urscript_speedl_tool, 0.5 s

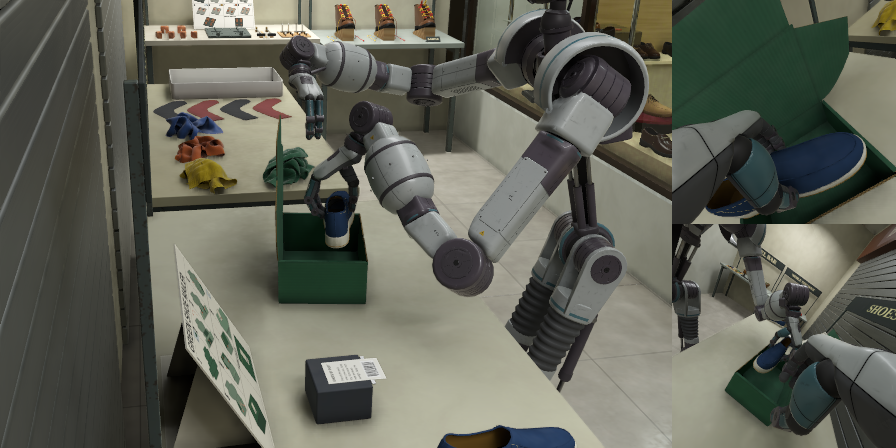R -50 633 2247, 4 97 -22, 19 -22 -96, 43, tips 21 26 153, 30 90 154, 5 89 155. L 21 750 1958, 17 99 1, 99 -17 3, 56, tips 21 -21 153, 30 -96 155, 6 -98 154. Base. Camera 945, 1 38 93, 100 -3 0

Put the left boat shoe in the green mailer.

speedl(in_tool([0.000, 0.000, 0.000, 0.00, 0.00, 0.00]), a=5) # right
rq_move(162) # right
set_thumb([0.000, 0.000, 0.000]) # right
set_index([0.000, 0.000, 0.000]) # right
set_middle([0.000, 0.000, 0.000]) # right
speedl(in_tool([0.002, -0.007, 0.132, 0.01, 0.06, -0.08]), a=5) # left
rq_move(167) # left
set_thumb([0.000, 0.000, 0.000]) # left
set_index([0.000, 0.000, 0.000]) # left
set_middle([0.000, 0.000, 0.000]) # left
set_base([0.000, 0.000, 0.000])
